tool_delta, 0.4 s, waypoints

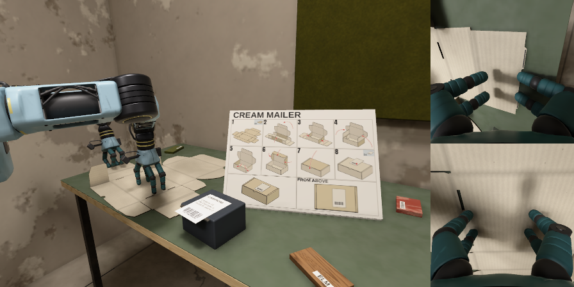R -246 358 824, 0 100 1, -69 -1 72, 90, tips 19 -55 131, 19 51 131, -19 48 131, -19 -53 131. L -455 367 1043, 24 94 -25, -65 34 68, 40, tips 19 28 112, 19 -28 112, -19 -28 112, -19 28 112. Base. Camera 374, -1 26 97, 100 4 0

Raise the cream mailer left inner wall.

R500499514499501500497t500504501i500500500m500504500r500503501 L499492501499500500499t500500500i500499500m500499500r500500500
